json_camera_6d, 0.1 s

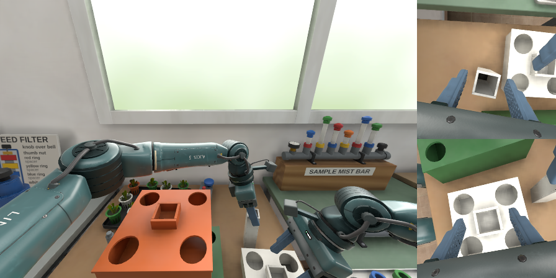R 170 291 332, -50 80 33, 6 -35 94, 68. L 139 223 446, 34 90 26, -18 34 -92, 59. Base. Head 0 20. Camera 501, 0 -94 -34
{"right": {"position": [0.170, 0.291, 0.332], "rotation": [-0.865, -0.485, -0.129, 0.056, -0.348, 0.936], "gripper": 0.068}, "left": {"position": [0.139, 0.223, 0.446], "rotation": [0.922, -0.265, -0.281, -0.184, 0.338, -0.923], "gripper": 0.059}, "base": [0.000, 0.000, 0.000], "head": [-0.002, 0.351]}

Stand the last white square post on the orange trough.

{"right": {"position": [0.170, 0.291, 0.332], "rotation": [-0.865, -0.485, -0.129, 0.056, -0.348, 0.936], "gripper": 0.068}, "left": {"position": [0.138, 0.240, 0.452], "rotation": [0.920, -0.264, -0.289, -0.192, 0.338, -0.921], "gripper": 0.059}, "base": [0.000, 0.000, 0.000], "head": [-0.001, 0.352]}
